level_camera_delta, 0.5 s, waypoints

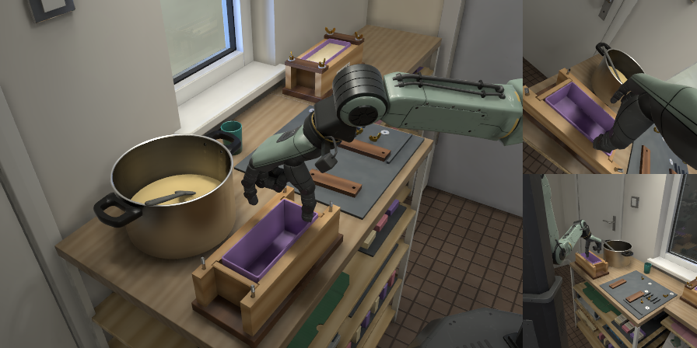R 8 553 647, 0 100 0, -89 1 45, 59, tips 20 3 149, 20 108 150, 8 52 90, -14 48 80. Base. Camera 703, -3 60 80, 100 4 0

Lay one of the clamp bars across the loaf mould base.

R542485577500451500473t502519482i502482482m500500500r500500500 B500500500
